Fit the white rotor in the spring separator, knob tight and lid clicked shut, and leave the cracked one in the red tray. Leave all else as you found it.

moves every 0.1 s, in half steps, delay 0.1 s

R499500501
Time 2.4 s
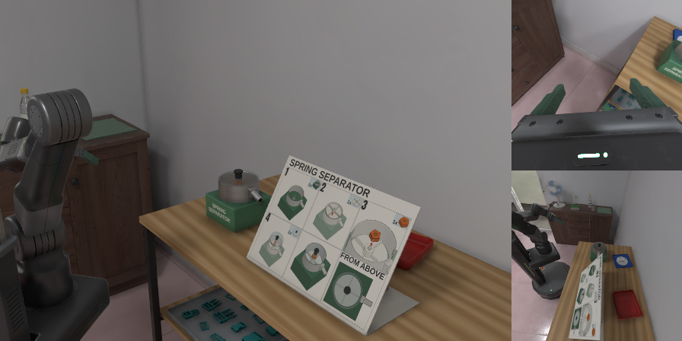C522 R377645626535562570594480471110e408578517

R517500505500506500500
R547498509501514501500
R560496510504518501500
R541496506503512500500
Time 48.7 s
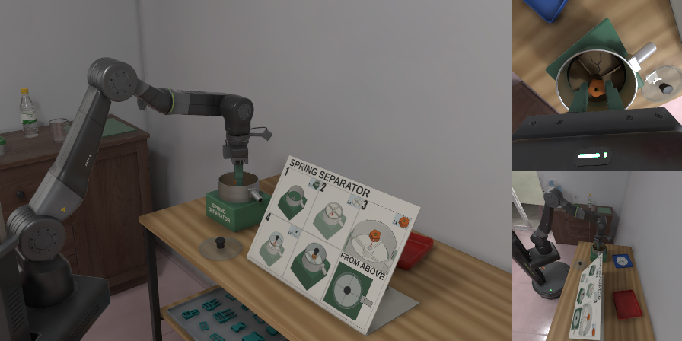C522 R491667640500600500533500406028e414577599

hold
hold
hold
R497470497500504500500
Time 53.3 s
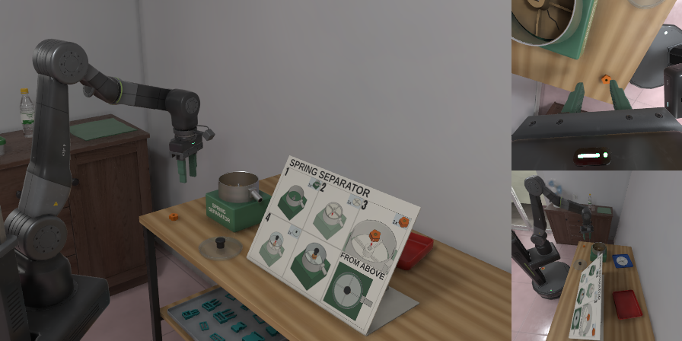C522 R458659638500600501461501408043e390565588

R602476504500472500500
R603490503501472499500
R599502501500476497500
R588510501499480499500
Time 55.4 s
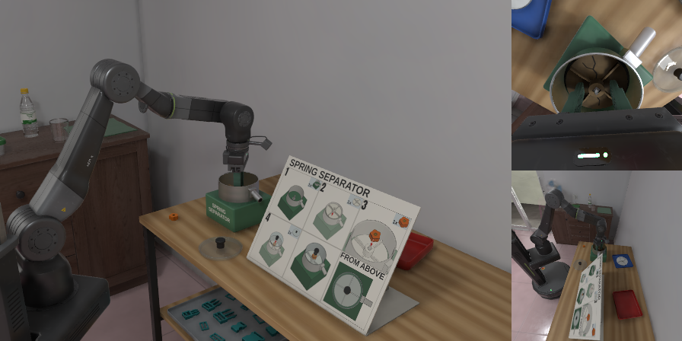C522 R491672640500600500489500401043e415578600

R499498499500500500460
R499498499500500500460
hold
R499498499500500500466
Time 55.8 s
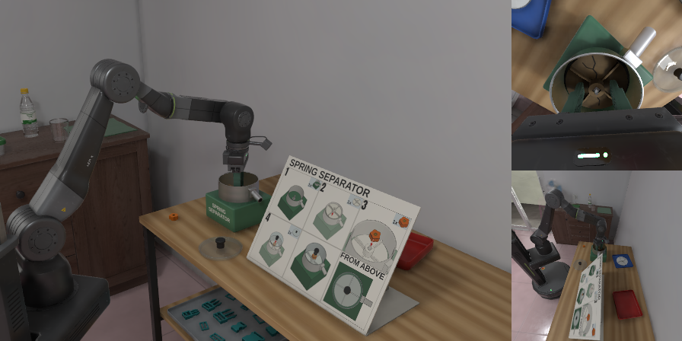C522 R491672640500600500489500401025e415578600

hold
hold
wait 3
R496472499
R496448499
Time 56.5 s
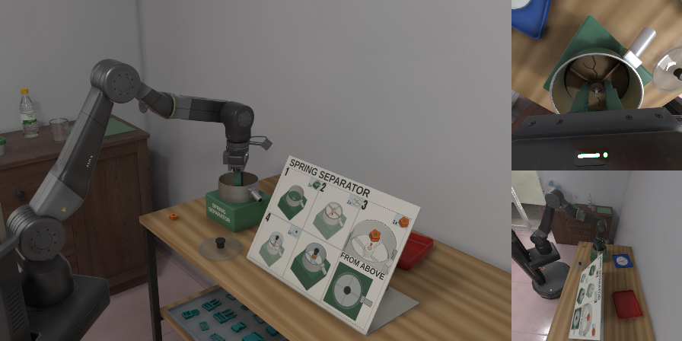C522 R491671640499600500489500401025e415578600

R499434499
R499434499
R496434501500498500500
R492434509
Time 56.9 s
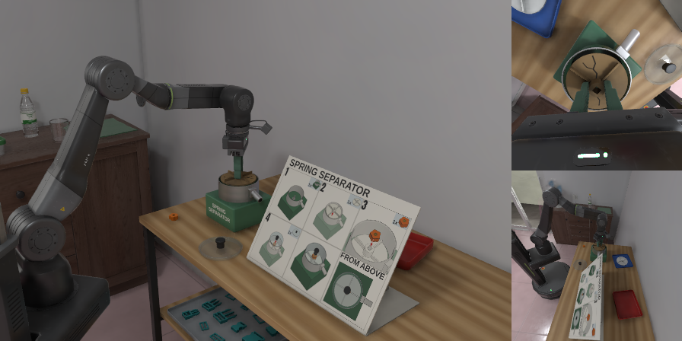C522 R491657640500600500490500401025e412576598

R478438529499494499500
R467446549500488500500
R464458551500488500500
R471470541500490500500
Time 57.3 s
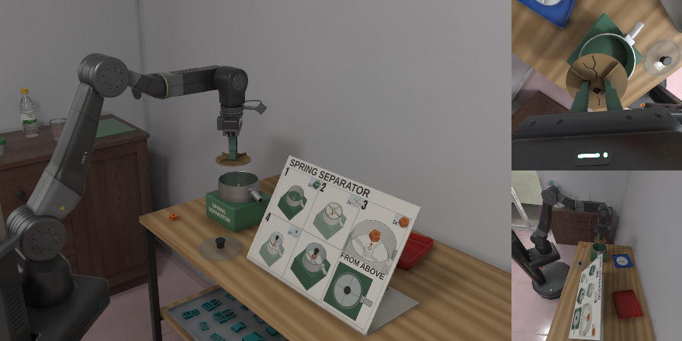C522 R486645648500600500496500400025e408575600

R482484524
hold
hold
hold
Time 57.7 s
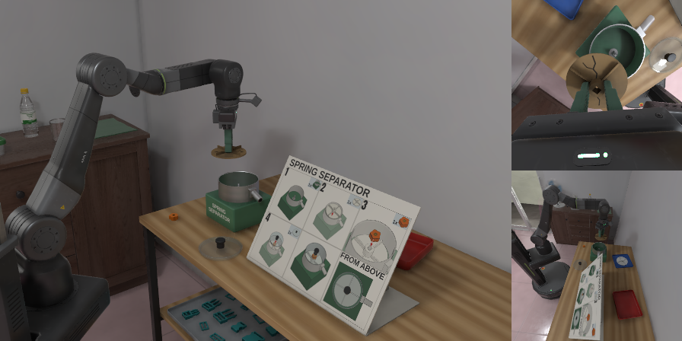C522 R484644652500600500499500400025e407575601

hold
hold
R497498497
R496498496
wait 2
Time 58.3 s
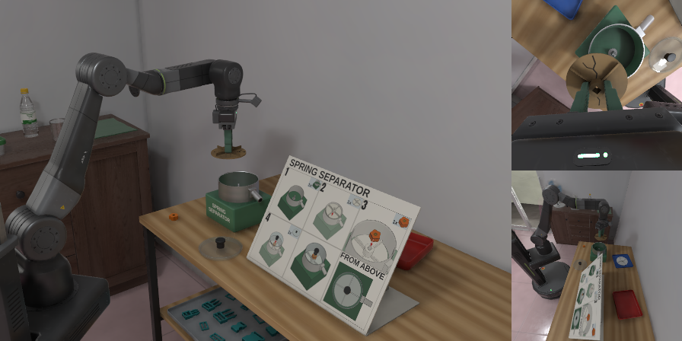C522 R484644651500600500499500400025e407574600

hold
R499494499
R499486499e500490500
R497476500e500478500
R497466500e500466500
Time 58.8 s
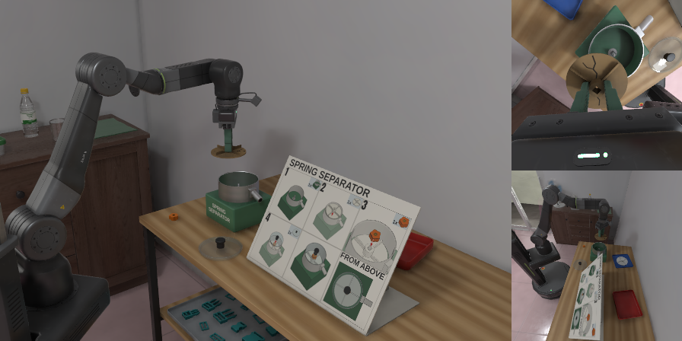C522 R484642651500600500499500400025e407572600

R497458497e500460500
R497448497e499456499
R497444497e499456499
R497448500e500458500
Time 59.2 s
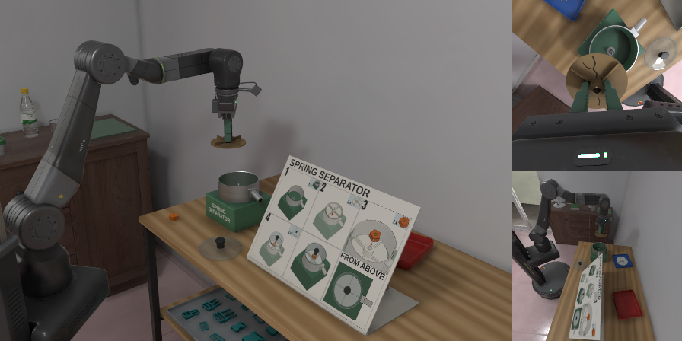C522 R484632651500600500499500400025e406563600

R499454499e500458500
R499458499e500458500
R499456499e500458500
R496458499e500458500
